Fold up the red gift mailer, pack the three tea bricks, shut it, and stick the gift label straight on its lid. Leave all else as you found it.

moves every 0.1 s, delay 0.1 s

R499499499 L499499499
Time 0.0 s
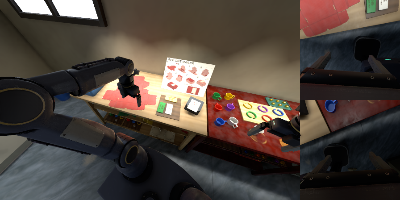C550 R628617286500600500583500445110e586538223 L473619345500600500583500445110e439538278 E534551

B500503503
B501512511
B503525523
R497499502 B504537533
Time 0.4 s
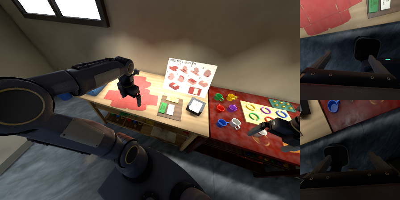C550 R627617286499600500583501445110e585538224 L473619345500600500583500445110e438539279 E534551

R497499502 B504547543
B504555550
L499500499 B504560555
B504562557
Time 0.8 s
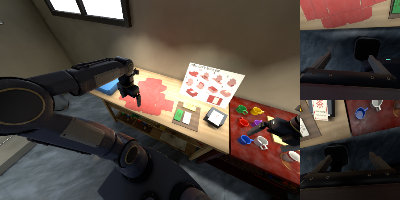C550 R628617286500600500583500445110e588538219 L473619345500600500583500445110e442538277 E534551

B505563558
B505561556
B504558553
B503549545
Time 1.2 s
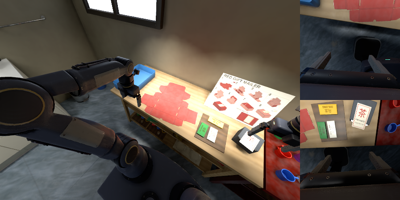C551 R628617286500600500583500445110e588538219 L473620345500600500583500445110e442538277 E534551

B503540537
B503530528
B502517517
hold
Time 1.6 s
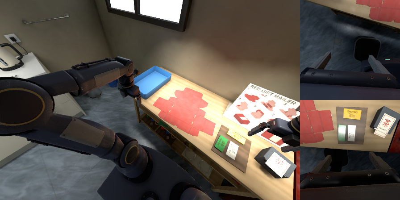C551 R628617286500600500583500445110e588538221 L473620345500600500583500445110e440538277 E534551

hold
hold
hold
hold
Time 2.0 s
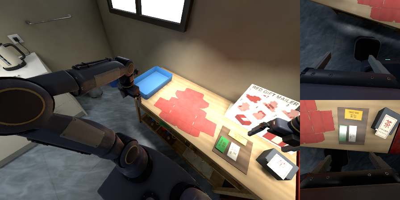C550 R628617286500600500583500445110e586538223 L473619345500600500583500445110e438539279 E534551

hold
hold
hold
E488499
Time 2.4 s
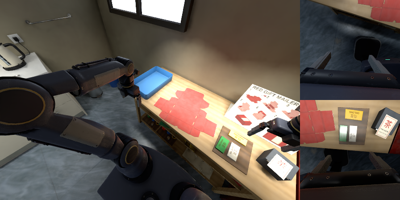C550 R628617286500600500583500445110e586538223 L473619345500600500583500445110e439538278 E534551

E462498
E429497
E399496
E382495
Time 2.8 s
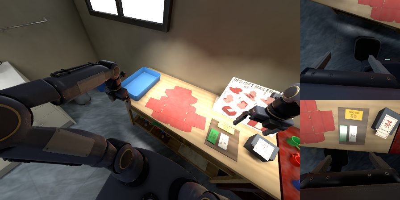C550 R611617315500600500594500467110e586538244 L447620335500600500594500467110e429539262 E519550

E383495
E403496
E436497
hold
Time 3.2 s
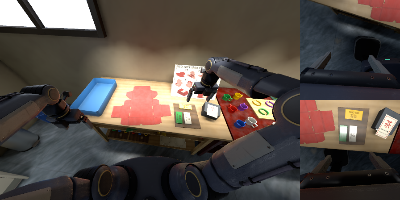C549 R568618353500600500600500508110e574539277 L410620304500600500600500508110e424539230 E496549

hold
hold
hold
hold
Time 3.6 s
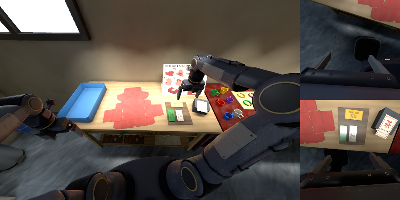C549 R559618357500600500599500515110e571539282 L405620297500600500599500515110e424539225 E491549

hold
R489503497500495500486 L501505511501507499500
R476507494500489500470 L502511526502517499494
R457513492500481500500 L503518545503528498500
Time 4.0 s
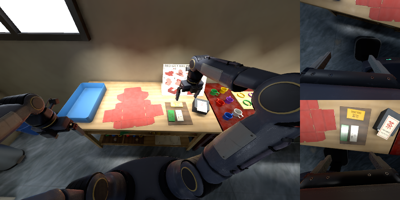C549 R556619357500600500598500520110e570539283 L405622301501600501600499507110e423539227 E491549

R442518488500474500460 L504524560504538497500
R434521487500470500500 L504528567504542497500
R432522486500469500472 L505528569505543497492
R434521485500470501500 L505527567506543497500
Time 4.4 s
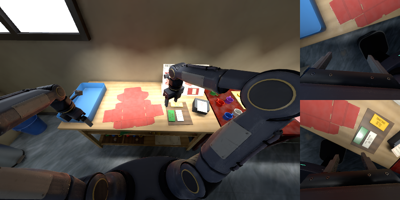C549 R531627352501600500583500556057e566539287 L407632326507600503588496453100e418538252 E491549

R433521484500469501481 L506528568506544497500
R433521486501469500500 L506528567506543497500
R432521486501469501481 L505527563505541497500
R433521486500470501500 L504520549504532497500
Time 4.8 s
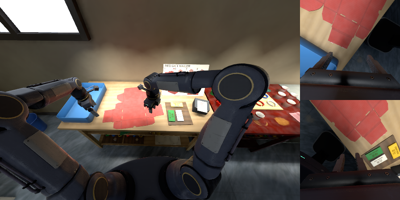C549 R501637346501600500548499588024e554541297 L409645355514599503541497409100e412549281 E491549

R433521485500470501483 L503513533503522498500
R435520485500470500500 L501505516503511499500
R439519486500471500500 L501501504
R454515490500479501500
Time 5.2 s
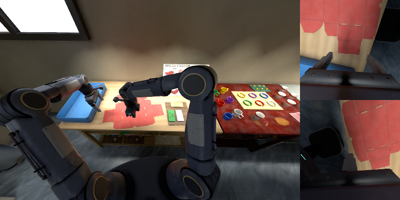C549 R472646339501600500504500600000e536548308 L410650368518598502514500401100e409560295 E491549

R470510493500486501500
R486504497501493501500
hold
hold
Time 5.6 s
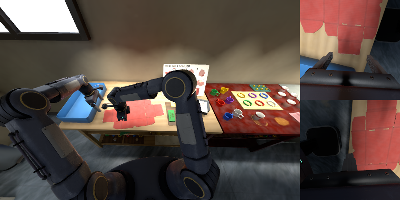C549 R460650337500600500485500599000e525554312 L410650368518598503514500401100e409560295 E491549

hold
hold
hold
R502499500 L501498499
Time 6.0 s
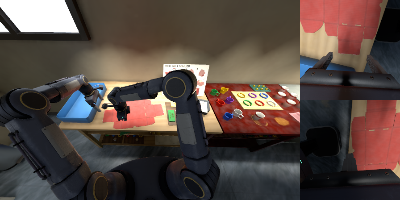C549 R460650337500600501486499599000e525554312 L410650368518598503514500401100e409560295 E491549

R502498499 L502498499
R502498499 L502498499
hold
hold
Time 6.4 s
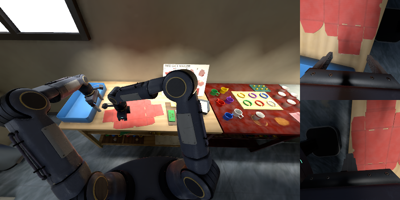C549 R461650337500600501486499599000e525554312 L410650368518598503514500401100e409560295 E491549

R499510499 L503509499
R497523498 L505522500
R494539497 L507539501
R491551497 L509550501500500501500
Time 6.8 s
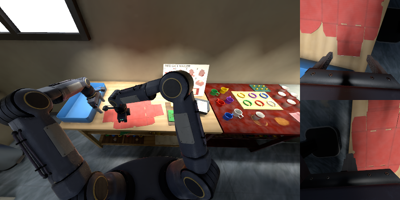C549 R459657337500600500486500599000e523556314 L411657368518598503514500401100e409562296 E491549

R490557496 L510556500
R490553497 L509551501
R494541497 L507539500
R498527498 L503526499
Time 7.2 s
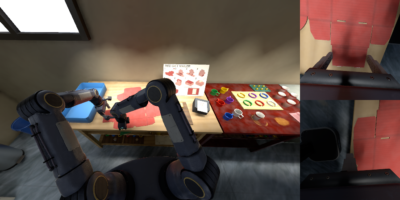C549 R455681335500600500486500599000e512567319 L415680368517598502514500401100e408572305 E491549

R501517499 L501516499
R501512499 L501511499
R501506499 L501505500
hold
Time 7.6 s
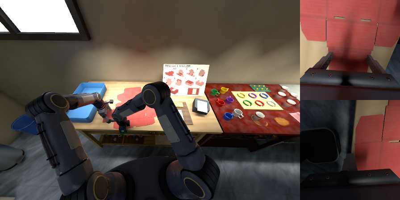C549 R455688335500600501486499599000e507573321 L415687369517599503514500401100e407577308 E491549

hold
R500501500 L501508498
R500500502 L502512496
R500500505 L502513496
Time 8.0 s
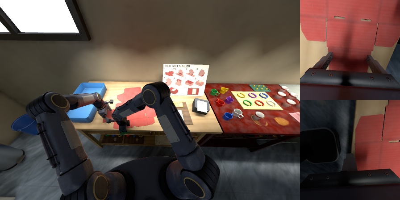C549 R454688336500600501486499599000e507573321 L415687369517599503514500401100e407577309 E491549

R500500507
R500500506
R500499505
R499496504
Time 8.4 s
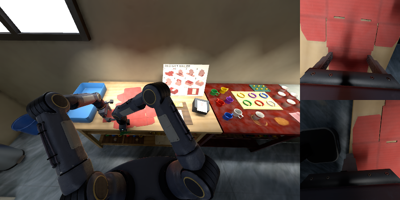C548 R454688338500600500486500599000e507574322 L415687369516599503514500401100e407577309 E491549

R499491504 L502513496500500499500
R499486505
R498482507
R498478511
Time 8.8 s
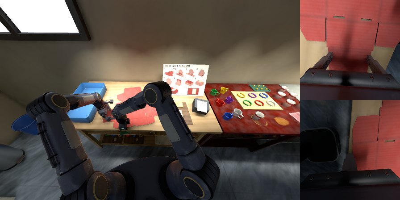C548 R454683339501600499486501599000e509572322 L415687370517599503515500401100e407577309 E491549

R497477514501500501500
R496477519
R495478523
R494481526
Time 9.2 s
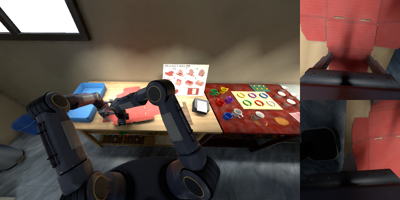C548 R454676343501600499486502599000e511570322 L415687370517599503517500401100e407577309 E491549

R494486529
R494493531
R494500531
R495507529
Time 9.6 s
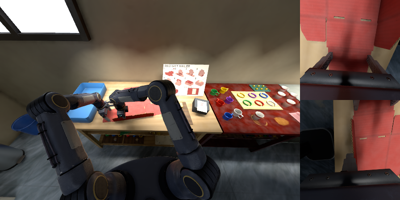C549 R451671357500600499486501599000e512574325 L415687370517599503516500401100e407577309 E491549

R496509526
R498511521
R499511514
R500508508
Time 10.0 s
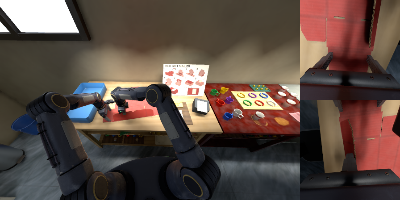C549 R450674365500600500486500599000e510580328 L415687369517599503516500401100e407577309 E491549

R500503503
R501486497
R503469492500500500511
R507466496500504500500
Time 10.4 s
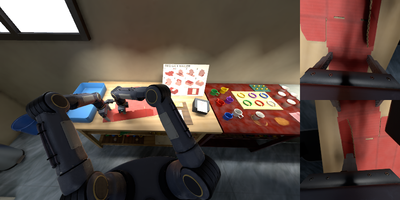C549 R450669365500600500486500599000e511578327 L415687369517599503516500401100e407577309 E491549

R513476503500510500529
R526488514500520501500
R539495522499530501540
R548497526498536501537
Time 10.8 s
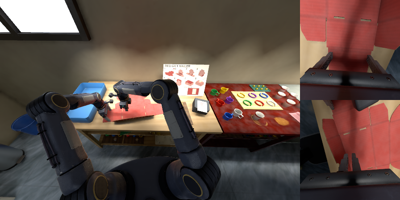C549 R459663369499600500508500600018e516573326 L415687369517599503516500401100e407577309 E491549

R549498527499537502538
R550498528499539502500
R550499529499539502515
R545501531498538501500
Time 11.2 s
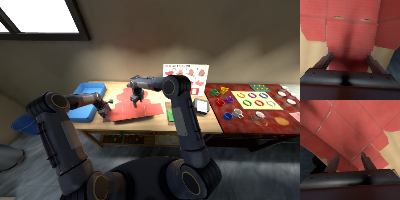C549 R480662381496600499562503579068e527570328 L415687369517599503516500401100e407577309 E491549

R539504535498536501500
R528509543498534502500
R519514548498532502500
R511513539498524501500
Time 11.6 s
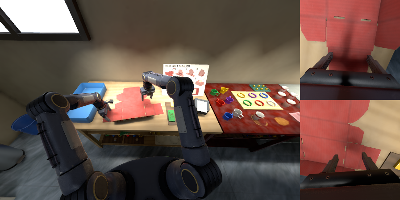C549 R496666401492600499595508530069e532580336 L415687369517599503516500401100e407577309 E491549

R507509527499516501500
R503504514500509501500
hold
hold
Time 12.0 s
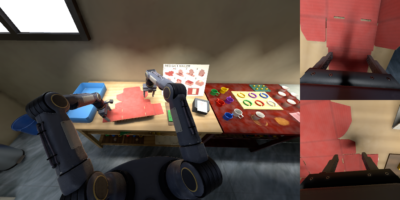C549 R498669408491600498599509514069e531589339 L415687369517599503516500401100e407577308 E491549

R500500499
hold
hold
R499500499
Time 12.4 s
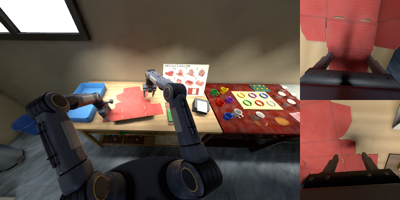C549 R498669408491600499599509514069e531589339 L415687369517599503516500401100e407577308 E491549

hold
R499500499
hold
hold
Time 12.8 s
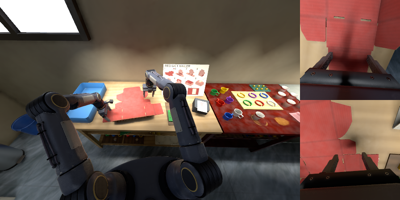C549 R497669408491600499599509514069e531589339 L415687369517599503516500401100e407577308 E491549

R498510501500499500500
R497522502
R496534503500499500500
R496537504501498500500
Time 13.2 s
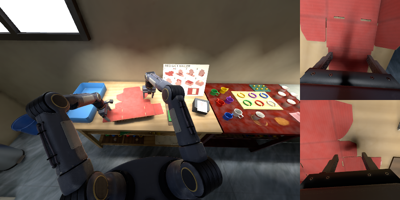C549 R496675409491600498598509515069e530593340 L415687369517599503516500401100e407577308 E491549

R497529502
R498518501
R496507499
R493502498
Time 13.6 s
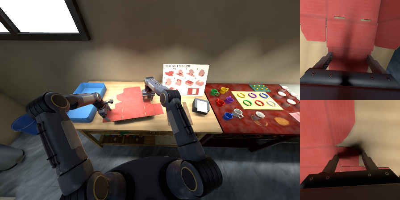C549 R495687410491600499598509517069e528602342 L415687369517599503516500401100e407577308 E491549

R491500498
R493499498500500499500
R496497498503500495500
R495495498506500491500
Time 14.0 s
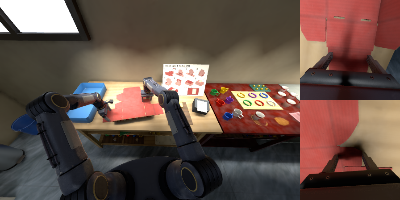C549 R493687410494600500598506517070e526603342 L415687369516599503516500401100e407577308 E491549

R494491498508500486500
R492488498509499483500
R487483497507499490500
R483480496503500501500
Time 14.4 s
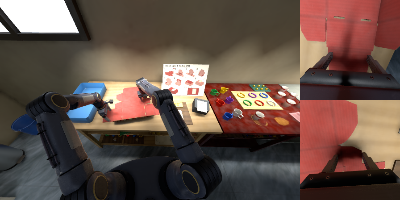C549 R491683410516598512597483517071e517599338 L415687369516599503517500401100e407577308 E491549

R478480495498500509500
R474482494494500514500
R471487494492500517500
R475492494492500517486
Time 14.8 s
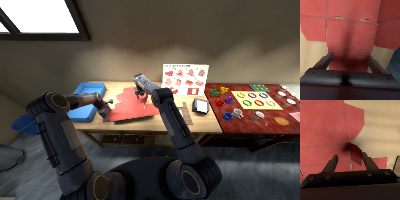C549 R483673409503600508598495517070e516595337 L415687369516599503516500401100e407577309 E491549

R496493498493500514500
R521492502494499511500
R536498505495499515500
R539508506495500520500
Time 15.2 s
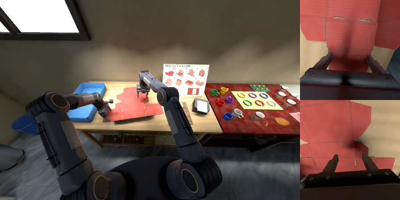C549 R485670409484599498597516517065e524595339 L415687369517599503516500401100e407577308 E491549

R530520505496500522494
R512525502497500521478
R495519498498500513500
R485508496499500504476
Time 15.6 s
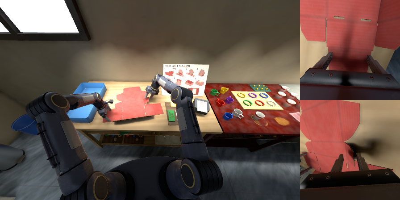C549 R495679410455589493588545515034e543599344 L415687369517599503516500401100e407577308 E491549

R484503497
R489505497500500500500
R496504498
R498501499500500500486
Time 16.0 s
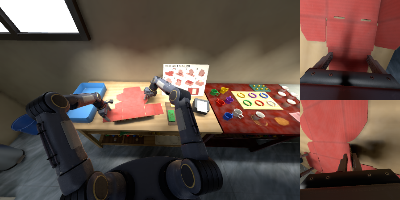C549 R489681409454588492587547515014e541603344 L415687369517599503516500401100e407577308 E491549

hold
hold
hold
hold
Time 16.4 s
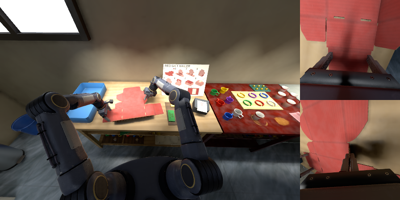C549 R489681409454588492587547515003e541603344 L415687369517599503516500401100e407577308 E491549

hold
R500497498504498504500
R502495495508495508500
R503493492512491511500
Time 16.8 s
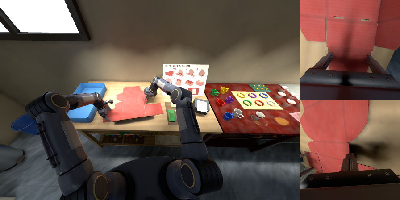C549 R490680409449586497584551520003e546599344 L415687369517599503516500401100e407577308 E491549

R504494488515487512500
R505494485518480513500
R505496483519474512500
R505498482522471509500
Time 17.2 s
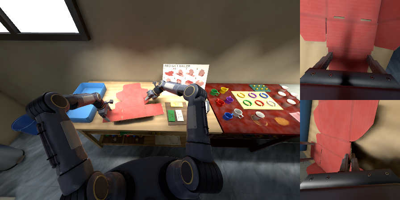C549 R492678405435576504569556547007e559595342 L415687369517599502514500401100e407577308 E491549

R505501483525469506500
R505503485527464504500
R505506488529460502500
R505506492533458499500
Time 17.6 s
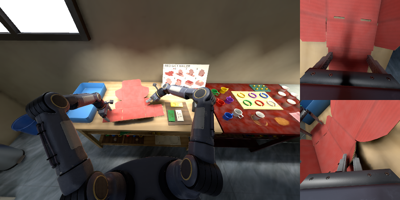C549 R494677401427568501533533588017e572600340 L415687369517599502512500401100e406577309 E491549

R505507494537459497500
R505507495542467494500e516502494
R504507494546477492500e525494489
R502505494547485493500e529491485 L501513496
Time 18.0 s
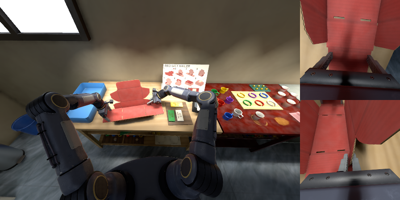C549 R496679398428570505486478597004e578605339 L415687369517599503516500401100e406577309 E491549

R500505491544491496500
R499504492534495498500
R498502495520497499500
R498502500494500498500
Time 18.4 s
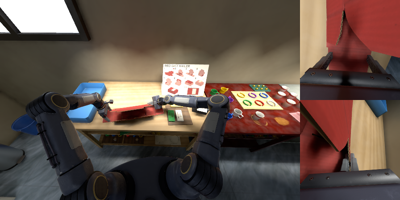C549 R497680396429560535475431568003e590605333 L415687369517599503515500401100e406577309 E491549

R497500504469503498500
R496497507455509499500
R496496507453515499500
R496496503464520499500
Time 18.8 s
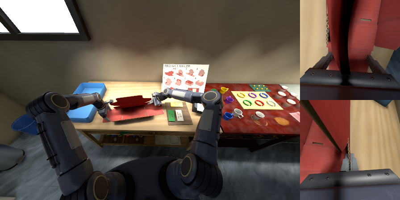C549 R496680398432573506483477596003e578602338 L415687369517599503515500401100e406577309 E491549

R496497500475523498500
R496498498480524498500
R496499498482524498500
R495498498486526496500
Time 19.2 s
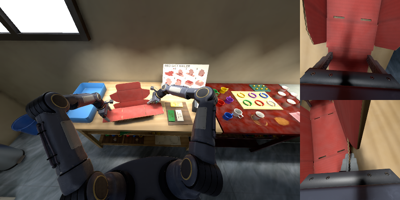C549 R496679398436577503513507599003e573598339 L415687369517599503516500401100e406577309 E491549

R494497497490527495500
R494497497492528494500
R493497496492528493500
R491497496493533491500
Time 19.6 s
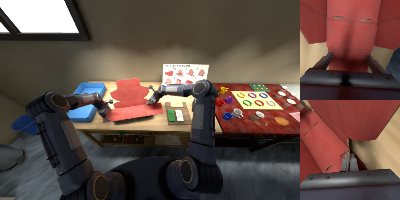C549 R494679396447584515552518583003e565585337 L415687369517599503516500401100e406577309 E491549

R489498495495536489500
R488497496496539488500
R488497497497537487500
R488497499498535487518
